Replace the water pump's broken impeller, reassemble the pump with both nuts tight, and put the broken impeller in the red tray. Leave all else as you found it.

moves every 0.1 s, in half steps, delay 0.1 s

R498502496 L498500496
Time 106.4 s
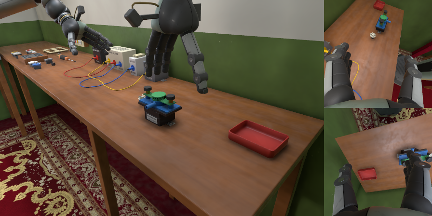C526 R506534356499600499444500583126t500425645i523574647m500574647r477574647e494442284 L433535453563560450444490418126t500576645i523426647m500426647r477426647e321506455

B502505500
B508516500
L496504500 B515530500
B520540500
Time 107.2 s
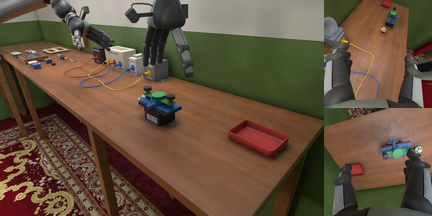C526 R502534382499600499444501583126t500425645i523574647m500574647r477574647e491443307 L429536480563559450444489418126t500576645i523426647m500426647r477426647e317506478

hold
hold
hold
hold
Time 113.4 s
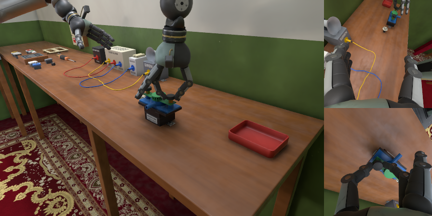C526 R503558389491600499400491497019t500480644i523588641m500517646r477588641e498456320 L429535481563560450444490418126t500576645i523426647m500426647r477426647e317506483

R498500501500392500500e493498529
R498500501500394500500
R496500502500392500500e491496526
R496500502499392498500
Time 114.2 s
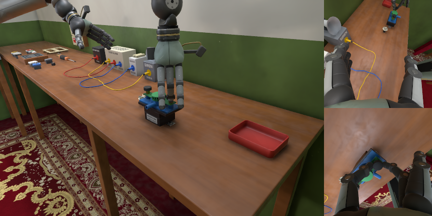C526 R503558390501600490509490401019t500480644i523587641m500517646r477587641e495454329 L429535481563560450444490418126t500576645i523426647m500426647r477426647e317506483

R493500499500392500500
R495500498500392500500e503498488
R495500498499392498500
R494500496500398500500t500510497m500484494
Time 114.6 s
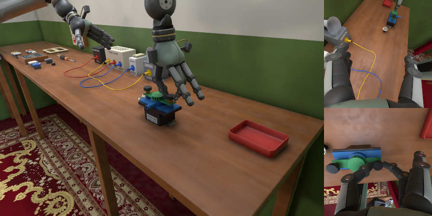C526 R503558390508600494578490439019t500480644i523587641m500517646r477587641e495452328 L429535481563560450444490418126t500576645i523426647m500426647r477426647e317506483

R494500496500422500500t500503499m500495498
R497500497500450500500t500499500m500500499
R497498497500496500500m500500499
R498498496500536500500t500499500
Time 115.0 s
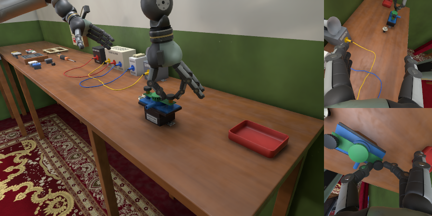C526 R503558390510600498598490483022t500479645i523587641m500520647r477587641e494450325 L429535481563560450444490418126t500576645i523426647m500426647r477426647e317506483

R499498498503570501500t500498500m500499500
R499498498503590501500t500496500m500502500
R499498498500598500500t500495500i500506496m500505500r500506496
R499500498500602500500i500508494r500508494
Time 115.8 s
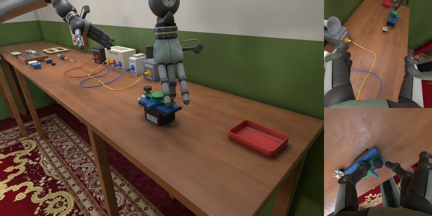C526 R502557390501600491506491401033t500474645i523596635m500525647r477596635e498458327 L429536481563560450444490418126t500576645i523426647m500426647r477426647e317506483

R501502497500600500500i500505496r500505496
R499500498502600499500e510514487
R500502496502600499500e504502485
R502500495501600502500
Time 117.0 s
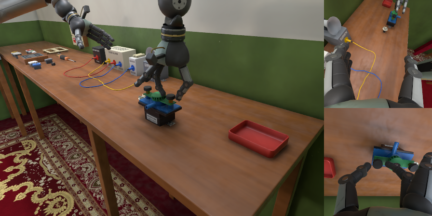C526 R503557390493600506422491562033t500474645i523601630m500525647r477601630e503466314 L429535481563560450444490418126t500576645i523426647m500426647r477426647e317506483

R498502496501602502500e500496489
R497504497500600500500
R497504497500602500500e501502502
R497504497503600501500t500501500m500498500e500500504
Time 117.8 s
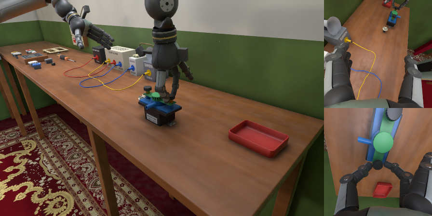C526 R502558390505600508552491585024t500478645i523601630m500520647r477601630e503466313 L429535481563560450444490418126t500576645i523426647m500426647r477426647e317506483

Rt500499500m500495500
Rt500504499m500494498
R499500498500490500500t500509497i500498502m500486494r500498502
R498502496500450500500t500515495i500494505m500479491r500494505e498494494
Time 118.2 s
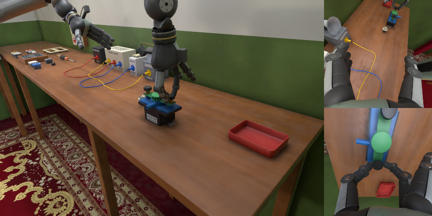C526 R503558390505600508554491584021t500479645i523601630m500518647r477601630e503466313 L429535481563560450444490418126t500576645i523426647m500426647r477426647e317506483

R500502496500410500500t500514495i500492506m500481492r500492506
R500500496500392500500i500492506m500481492r500492506e495486493
R501500497500392500500i500493505r500493505
R502500499499392498500i500493504r500493504
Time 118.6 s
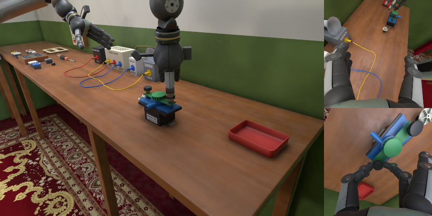C526 R503558389500600509502491600019t500481644i523594636m500518646r477594636e503465312 L429535481563560450444490418126t500576645i523426647m500426647r477426647e317506483

R500500500499390498500i500493504r500493504e491480515
R500500500500390500500i500494504r500494504
R500500500500390500500i500493504r500493504
R500500500500390500500e485474531
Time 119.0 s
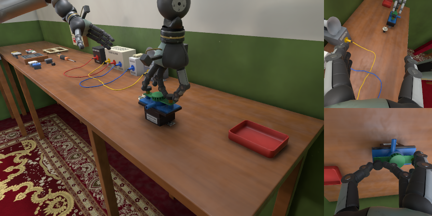C526 R503558389493600506429491569019t500480644i523586641m500517646r477586641e501461314 L429535481563560450444490418126t500576645i523426647m500426647r477426647e317506483

R498500501499392498500t500512496i500498501r500498501
R498500501499392498500i500498500r500498500e486484534
R498500501500390500500
R498502501500390500500t500513495i500498501r500498501e491494530
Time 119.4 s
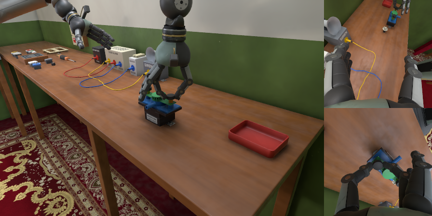C526 R503558389491600499401491495019t500480645i523581644m500517646r477581644e498457321 L429535481563560450444490418126t500576645i523426647m500426647r477426647e317506483

R496500502499388498500i500498501r500498501
R496500502499390498500e490490526
R496502500500390500500e494496520
R496502500500392500500
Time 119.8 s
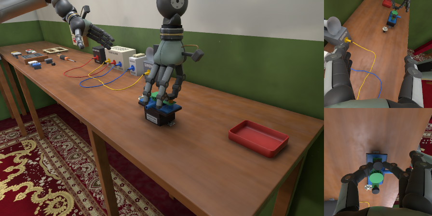C526 R503558390495600492445490417019t500480645i523578645m500517646r477578645e496455327 L429535481563560450444490418126t500576645i523426647m500426647r477426647e317506483

R496500500499390498500e492494512
R495500498499390498500
R495502498500390500500e498496501
R495500498500390500500
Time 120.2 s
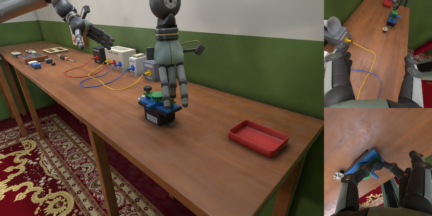C526 R503558390503600491524490403019t500481644i523578645m500518646r477578645e494453329 L429535481563560450444490418126t500576645i523426647m500426647r477426647e317506483

R495500498500390500500e499494492
R495500498499392498500e504504485
R496500495499396498500t500508497m500486495
R496500495500420500500t500502500m500496499
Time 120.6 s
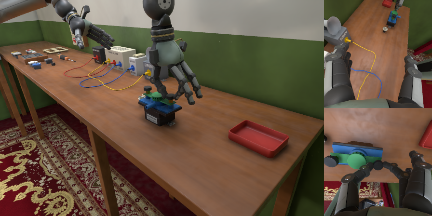C526 R503558390508600495587490451019t500481644i523578645m500518646r477578645e495452327 L429536481563560450444490418126t500576645i523426647m500426647r477426647e317506483

R497500497500452500500t500499500m500499500
R498500496500496500500t500499500m500500499
R499498498500536500500t500499500
R499498498501574502500t500499500m500500499
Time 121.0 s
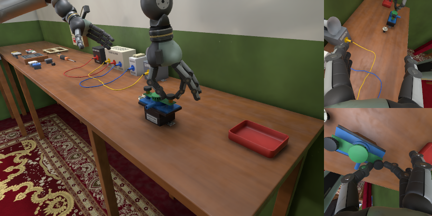C526 R502558390509600497596490472023t500480645i523578645m500520647r477578645e494451325 L429535481563560450444490418126t500576645i523426647m500426647r477426647e317506483

R499498498503598501500t500496500m500502500
R501498497502606499500m500503500
R501500497500608500500m500503500e508518514
R501502497501610502500t500498500i500508496r500508496
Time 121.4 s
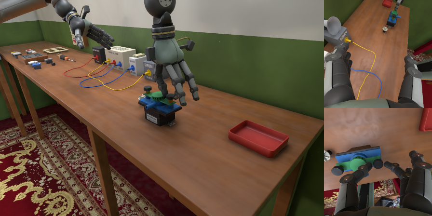C526 R502557390506600493562491422027t500477645i523578645m500522647r477578645e496455327 L429535481563560450444490418126t500576645i523426647m500426647r477426647e317506483

R502502499500608500500t500498500i500514492r500514492
R501502497500608500500i500514492r500514492e501506502
R501500497500610500500i500513491r500513491
R500500496503606501500t500499500i500511492r500511492e510514487
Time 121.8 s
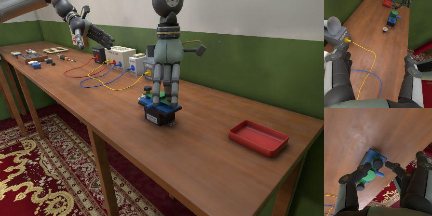C526 R503557390498600490473490404032t500475645i523591638m500524647r477591638e498459327 L429536481563560450444490418126t500576645i523426647m500426647r477426647e317506483

R500502496503608501500i500509493r500509493e507506482
R500502496501610502500
R500500496500608500500i500503497r500503497e512518477
R500502496500610500500
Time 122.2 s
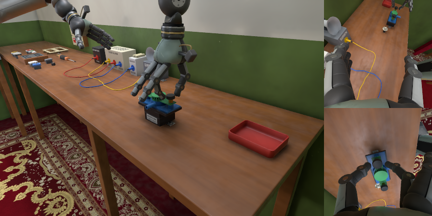C526 R503557390492600495417490445032t500474645i523601631m500524647r477601631e500461323 L429535481563560450444490418126t500576645i523426647m500426647r477426647e317506483

R498502496503608501500e506504473
R500502496503608501500
R500498496500608500500
R498502496501610502500e509518476
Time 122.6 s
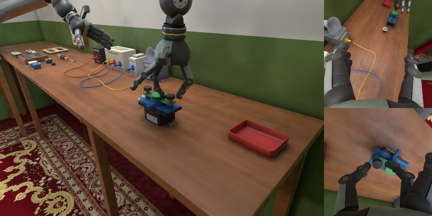C526 R503557390491600503403491524032t500474645i523602629m500524647r477602629e502464316 L429535481563560450444490418126t500576645i523426647m500426647r477426647e317506483

R498502496503608501500
R498502496500608500500e501500487
R498504496501608502500e497492493
R497504499503608501500
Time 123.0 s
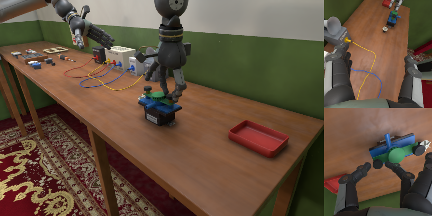C526 R503557389497600508462491592032t500474645i523602629m500524647r477602629e504467312 L429535481563560450444490418126t500576645i523426647m500426647r477426647e317506483

R497504497502608499500t500502500i500501500m500498500r500501500e501502502
R498504496501610502500t500505500m500495500e495488513
R499504498501598502500
R497504499500558500500t500505500m500495500
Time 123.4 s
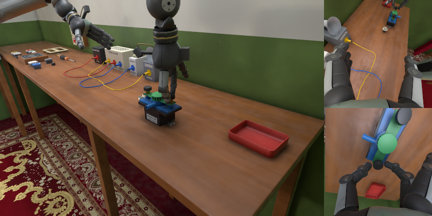C526 R503558389504600509541491591027t500477645i523604628m500522647r477604628e503466312 L429535481563560450444490418126t500576645i523426647m500426647r477426647e317506483

R498504496500520500500t500505500m500495500
Rt500505500m500499500
Rt500502499i500499501m500495498r500499501
R499500498500488500500t500507497i500497503m500488495r500497503
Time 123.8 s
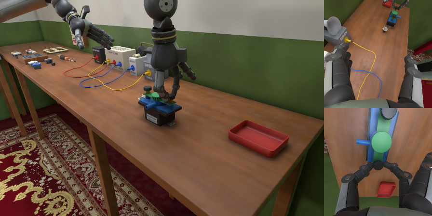C526 R502558389505600508556491582022t500480645i523603629m500519647r477603629e503466313 L429535481563560450444490418126t500576645i523426647m500426647r477426647e317506483

R501502497500448500500t500511495i500494505m500480492r500494505e498490494
R501500497500410500500t500512495i500492506r500492506
R501500497500394500500i500493505m500481493r500493505
R501500497499392498500i500494505r500494505e494486501
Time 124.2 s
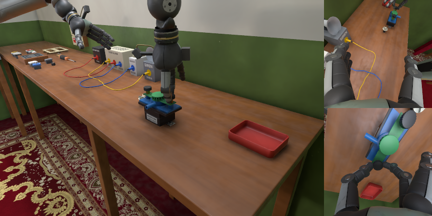C526 R502558389501600509513491599019t500481644i523596635m500518646r477596635e503465312 L429535481563560450444490418126t500576645i523426647m500426647r477426647e317506483

R502500499501390497500i500493504r500493504
R500500500500390500500i500493504r500493504e491480515
R500500500500392500500i500496503r500496503
R500500500499392498500
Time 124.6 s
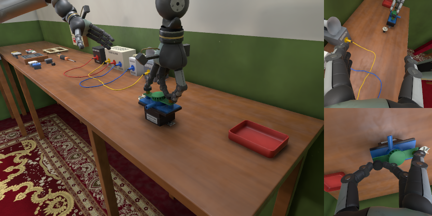C526 R503558389494600507436490576019t500480644i523586642m500517646r477586642e502462313 L429535481563560450444490418126t500576645i523426647m500426647r477426647e317506483

R500500500499392498500e484474533
R501500502499392498500
R499500503500390500500e487484536
R498500501500390500500
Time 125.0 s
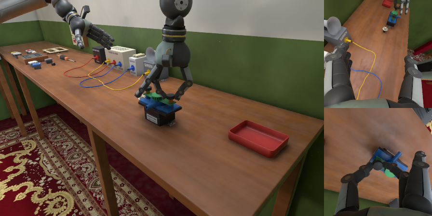C526 R503558389491600500401491504019t500480644i523589640m500517646r477589640e499457319 L429535481563560450444490418126t500576645i523426647m500426647r477426647e317506483

R498500501499392498500e492496532
R496500502499392498500
R496500502500392500500e488490527
R496500502500388500500e491494524
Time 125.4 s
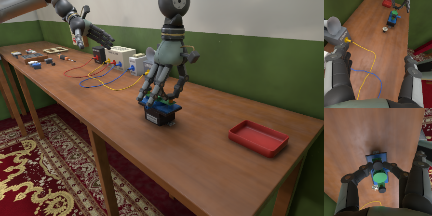C526 R503558389493600493429490430019t500480644i523589640m500517646r477589640e497455325 L429535481563560450444490418126t500576645i523426647m500426647r477426647e317506483

R496500500499390498500
R494500501499390498500e492492512
R494500501500390500500
R496500500500392500500e497496499
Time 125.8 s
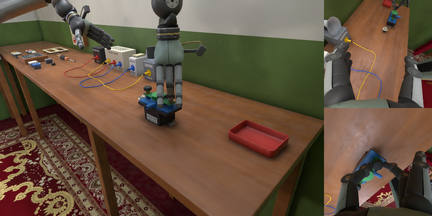C526 R503558390501600490504490401019t500480644i523589640m500518646r477589640e495453329 L429535481563560450444490418126t500576645i523426647m500426647r477426647e317506483

R495500498500392500500
R495500498500390500500e500494489
R495500498499392498500e507502482
R494500496500396500500t500508497m500487495
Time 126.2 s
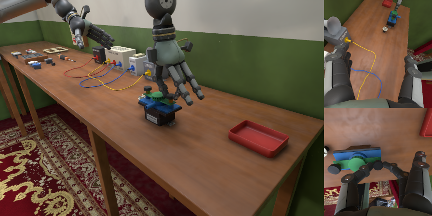C526 R503558390507600493575490435019t500481644i523589640m500518646r477589640e494452328 L429535481563560450444490418126t500576645i523426647m500426647r477426647e317506483

R497500497500418500500t500502499m500496499
R497500497502452499500t500499500m500501500
R497498497502496499500
R498498496500536500500t500499500
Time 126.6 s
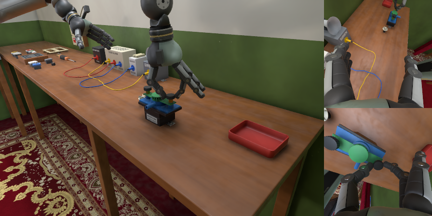C526 R503558390510600498597490479022t500480644i523589640m500520647r477589640e495451325 L429535481563560450444490418126t500576645i523426647m500426647r477426647e317506483

R499500498501572502500t500498500m500499499
R500498500501598502500t500496500m500502499
R501500497501608502500t500496500m500503499e505516515
R499500498500608500500
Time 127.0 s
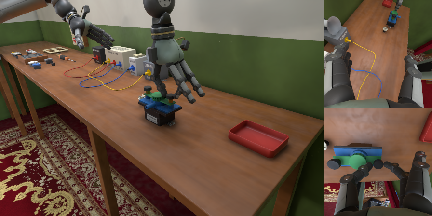C526 R503557390506600493569491428026t500477644i523589640m500522646r477589640e496454326 L429536481563560450444490418126t500576645i523426647m500426647r477426647e317506483

R501500497500610500500i500503498m500503500r500503498
R501500497502608499500t500499500i500506495m500501500r500506495
R501502497502608499500t500499500i500505496r500505496e504508500
R501502497501610502500i500510492r500510492
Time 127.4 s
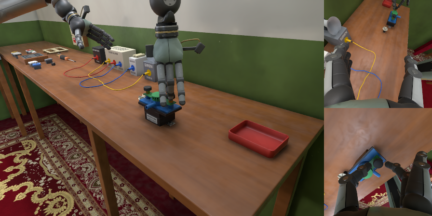C526 R502557390501600491505491401031t500475644i523591639m500524646r477591639e498459327 L429535481563560450444490418126t500576645i523426647m500426647r477426647e317506483

R500500496501610502500e509514490
R502502495501608502500t500499501e504504485
R501502497502608499500i500507494r500507494
R498502496502608499500i500504496r500504496e514518477
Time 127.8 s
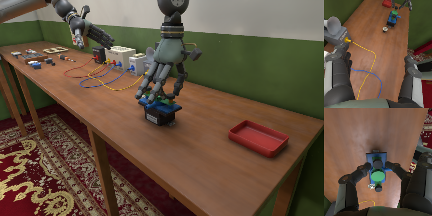C526 R503557390492600494423490437032t500474645i523598633m500524646r477598633e499460324 L429535481563560450444490418126t500576645i523426647m500426647r477426647e317506483

R500502496501610502500i500504496r500504496e510512474
R500500496501606502500i500504496r500504496e505504476
R500500496501608502500i500504496r500504496
R498500496502608499500e510516472
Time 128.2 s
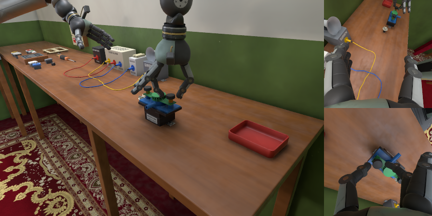C526 R503557390491600501401491514033t500474645i523599632m500524646r477599633e502463318 L429535481563560450444490418126t500576645i523426647m500426647r477426647e317506483

R498502494500610500500
R498502496501608502500
R498504496503608501500e500498485
R498504496503608501500i500504496r500504496
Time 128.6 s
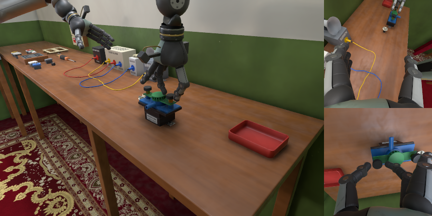C526 R503557390495600508444491582033t500474645i523598633m500524646r477598633e504467313 L429535481563560450444490418126t500576645i523426647m500426647r477426647e317506483

R497502497501608502500e501504497
R497504499501608502500t500503500m500499501e501502506
R499504498500606500500t500506500m500496501e498496512
R498506496500598500500m500492500e494482516
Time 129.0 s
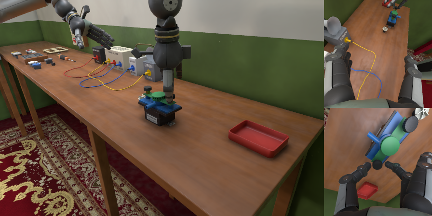C526 R502557390502600509522491597031t500475645i523598633m500524647r477598633e504467311 L429535481563560450444490418126t500576645i523426647m500426647r477426647e317506483

R499504498502560499500t500506500m500494500
Rt500506500m500494500
R498502496t500504498i500504496m500496498r500504496
Rt500508496i500502498m500488495r500502498
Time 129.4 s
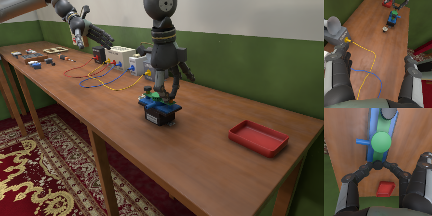C526 R502558390506600508555490583022t500479646i523598633m500519647r477598633e503465313 L429535481563560450444490418126t500576645i523426647m500426647r477426647e317506483

R499502498500490500500t500512495i500498501m500481492r500498501
R499500498500450500500t500513495i500496503m500481492r500496503e496490495
R501500497500410500500i500495503m500481492r500495503
R501500497500392500500i500497502r500497502e494486496
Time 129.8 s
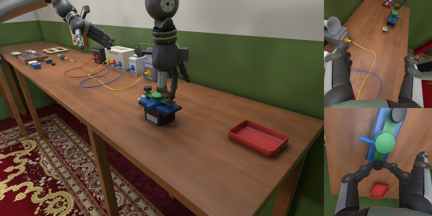C526 R502558390504600509541490591019t500480645i523593637m500517646r477593637e503464313 L429536481563560450444490418126t500576645i523426647m500426647r477426647e317506483

R501500497500392500500i500499501
R501500497499392498500r500501499
R500500500499392498500e490480517
R500500500500390500500
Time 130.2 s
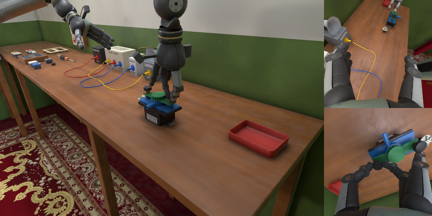C526 R503558389495600508452490587019t500480645i523589640m500517646r477586642e502462312 L429535481563560450444490418126t500576645i523426647m500426647r477426647e317506483

R500500500500390500500
R500500500499392498500e485474535
R498500501499390498500e487482536
R498500501500392500500
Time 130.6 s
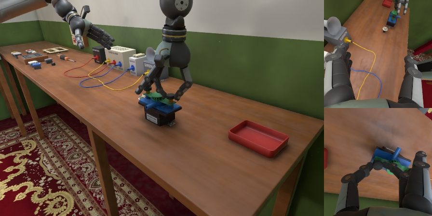C526 R503558389491600502403491524019t500480645i523589640m500517646r477584643e499457318 L429535481563560450444490418126t500576645i523426647m500426647r477426647e317506483

R498500501500392500500e492496532
R498500501499390498500
R496500502499390498500e491496530
R496500502500392500500
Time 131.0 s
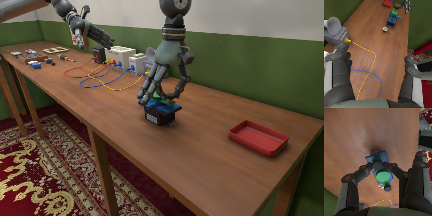C526 R503558389492600494417490445019t500480645i523589640m500517646r477584643e497455324 L429535481563560450444490418126t500576645i523426647m500426647r477426647e317506483

R496500500500392500500e490492522
R496500500502392499500e493494514
R496500500500390500500
R496500500499390498500e494494507
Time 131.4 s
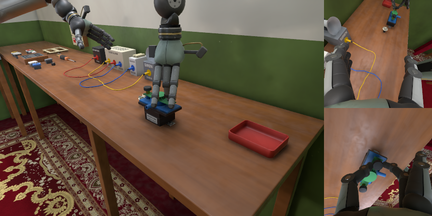C526 R503558390498600491484490402019t500480645i523589640m500517646r477584643e495454328 L429535481563560450444490418126t500576645i523426647m500426647r477426647e317506483

R495500498499392498500
R495500498500390500500e503500492
R495500498500390500500
R495500498500392500500e500494485
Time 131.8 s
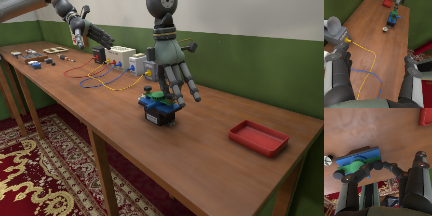C526 R503558390505600492553490416019t500481645i523589640m500518646r477584643e494452328 L429535481563560450444490418126t500576645i523426647m500426647r477426647e317506483

R497500497501396497500t500509497i500499500m500486495r500503498e506502480
R497500497502422499500t500502499m500496499r500501499
R497500497500450500500t500499500i500501500m500501500r500501500
R498500496500494500500i500503498
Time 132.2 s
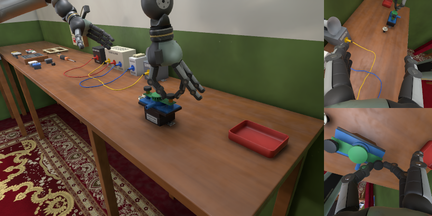C526 R502558390509600498597491477021t500481645i523585642m500519647r477583644e495452325 L429535481563560450444490418126t500576645i523426647m500426647r477426647e317506483

R499498498500536500500t500499500
R499498498500570500500t500498500m500500499
R499498498501592502500t500496500i500503498m500502499r500504498
R499498498501598502500t500495500i500503498m500504499r500503498
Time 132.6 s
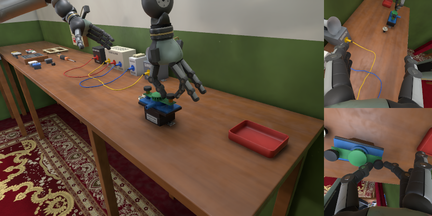C526 R502557390508600495584490447025t500479645i523589640m500521646r477585643e496453326 L429535481563560450444490418126t500576645i523426647m500426647r477426647e317506483

R501500497500602500500
R501502497500600500500i500505497m500502500r500506496e506518508
R501502497500600500500i500507494r500512491e502510506
R501500497500600500500t500499500i500506495m500500501r500510493e499500503
